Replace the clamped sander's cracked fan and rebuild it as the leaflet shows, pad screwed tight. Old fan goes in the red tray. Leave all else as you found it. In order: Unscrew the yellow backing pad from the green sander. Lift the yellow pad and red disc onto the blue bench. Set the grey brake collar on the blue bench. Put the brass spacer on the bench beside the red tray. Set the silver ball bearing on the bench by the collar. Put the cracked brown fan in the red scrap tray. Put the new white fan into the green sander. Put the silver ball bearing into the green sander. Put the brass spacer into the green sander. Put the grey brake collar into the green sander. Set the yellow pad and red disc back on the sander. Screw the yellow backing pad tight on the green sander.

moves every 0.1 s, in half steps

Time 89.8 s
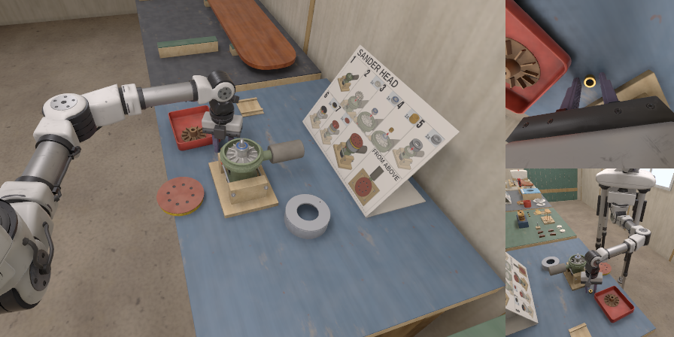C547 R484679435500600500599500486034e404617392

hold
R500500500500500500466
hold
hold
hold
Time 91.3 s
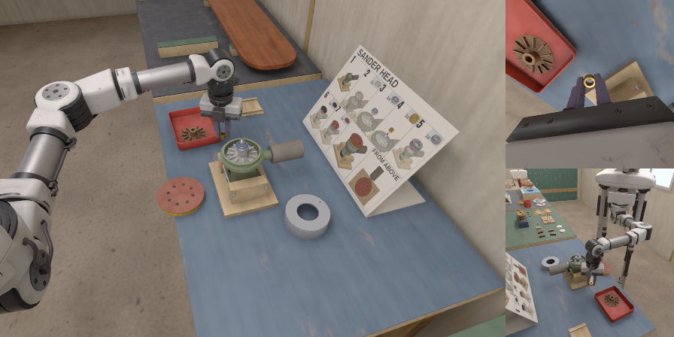C547 R484661435500600500599500486019e404607391

R502392500
R503392496
R509398479
R519410459
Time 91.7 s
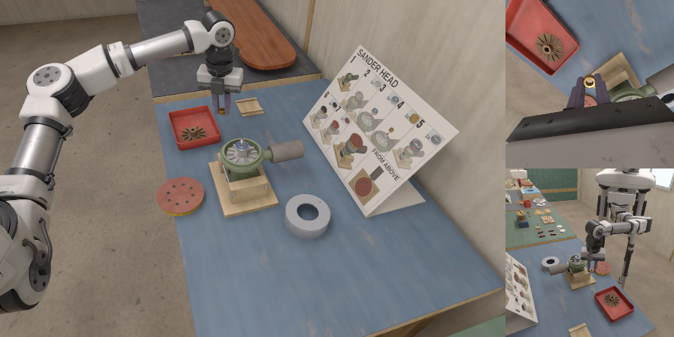C547 R485639433501600500599499486019e407596389

R530434434
R538460417
R543482406e508490497
R542496404
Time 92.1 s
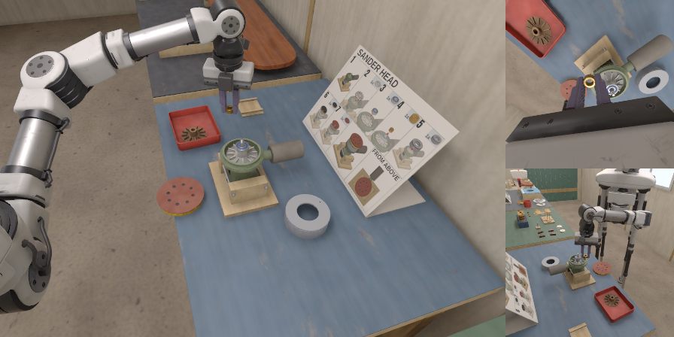C547 R492629417500600500599500486019e408590388

R539504412
R531510428
R521522455
R509532479
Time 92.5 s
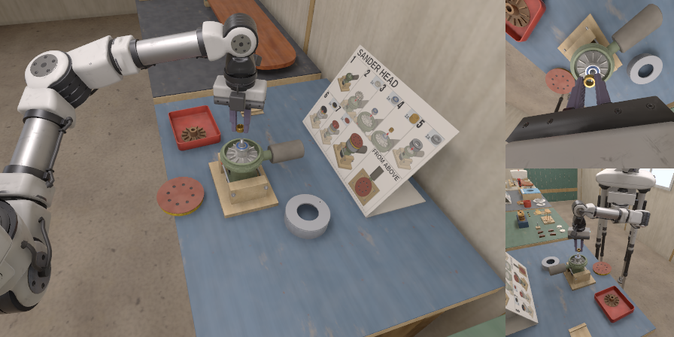C547 R499631402500600500599500486019e411590388

R503524494
hold
R500500500
hold
R500500500
